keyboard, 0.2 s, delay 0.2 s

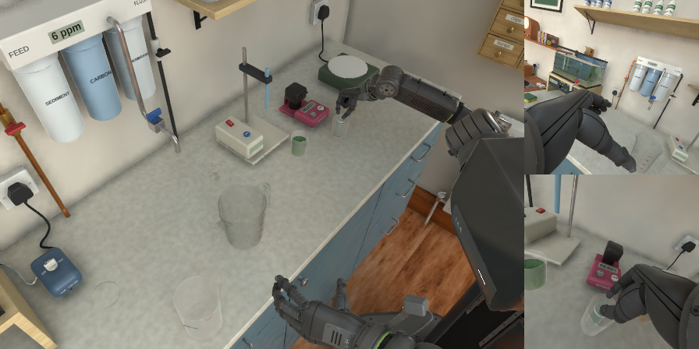R 256 834 998, -25 96 -12, -54 -4 84, 6, tips 13 25 105, 13 52 106, 5 37 61, -8 34 54, -18 34 47. L 75 571 279, -14 45 88, 98 16 7, 81, tips 13 10 103, 18 -89 104, 3 -89 105, -11 -90 102, -24 -88 86. Camera 923, 0 75 66, 100 0 0

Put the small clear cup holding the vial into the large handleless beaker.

R> a1 f1 w1 l1 thumb 0 -2 0 index 0 1 -1 little 0 -1 1
